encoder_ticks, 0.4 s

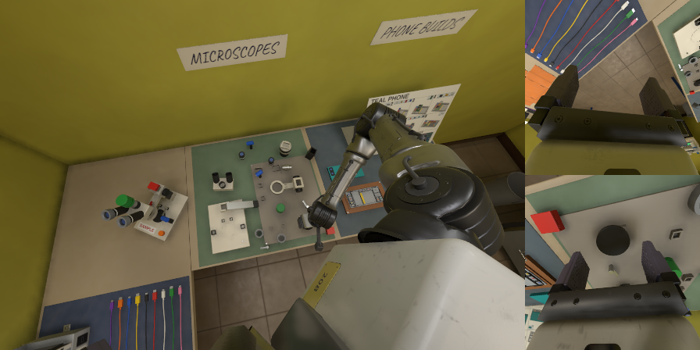R joints 32 56 -117 124 11 -64 -40, 110 -254 830, 0 0 -100, 64 77 0, 81. L joints 62 85 -74 136 80 -83 51, 325 375 1142, 0 0 -100, 0 -100 0, 94. Torso joints 522. Base. Head -50 69. Camera 196 -43 1645, 23 -28 -93, -77 -64 0
2415,2683,722,3463,2168,1323,1590,81,2750,3020,1208,3594,2956,1101,2625,94,522,0,0,2048,1479,2830

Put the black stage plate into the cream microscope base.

2410,2674,724,3443,2168,1334,1590,81,2750,3020,1208,3594,2956,1101,2625,94,522,0,0,2048,1480,2830
